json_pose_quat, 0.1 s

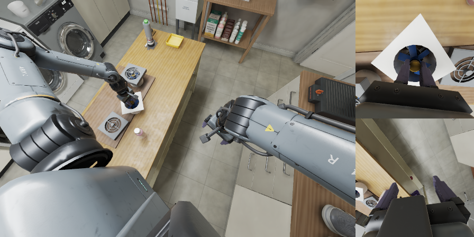R 392 11 349, 0 0 -100, 0 -100 0, 94. L 238 553 99, -1 0 -100, -99 -17 1, 28. Base. Camera 198 39 854, 24 24 -94, 72 -70 0
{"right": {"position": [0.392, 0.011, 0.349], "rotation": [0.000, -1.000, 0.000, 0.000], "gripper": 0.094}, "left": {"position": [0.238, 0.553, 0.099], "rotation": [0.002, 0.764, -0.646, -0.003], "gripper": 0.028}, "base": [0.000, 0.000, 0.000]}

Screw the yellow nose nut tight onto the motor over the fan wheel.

{"right": {"position": [0.392, 0.011, 0.350]}, "left": {"position": [0.238, 0.553, 0.098], "rotation": [-0.002, 0.764, -0.646, 0.002], "gripper": 0.043}}
